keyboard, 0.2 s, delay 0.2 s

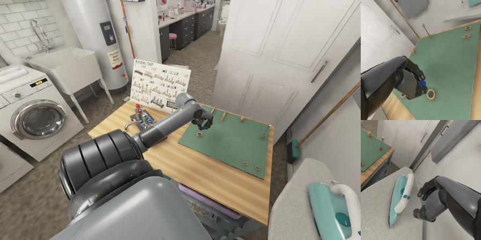R 525 437 9, 0 100 0, 69 0 73, 34, tips 17 21 123, 26 72 125, 6 72 125, -15 72 121. L 128 578 522, 2 100 1, -92 2 -39, 14, tips 17 -30 123, 25 -61 125, 6 -60 125, -13 -41 61. Base. Head 54 45. Camera 1546, 0 71 71, 100 0 0

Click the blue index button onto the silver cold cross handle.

L> a47 r17 w7 x14 thumb 0 -1 0 ring 0 -1 -1
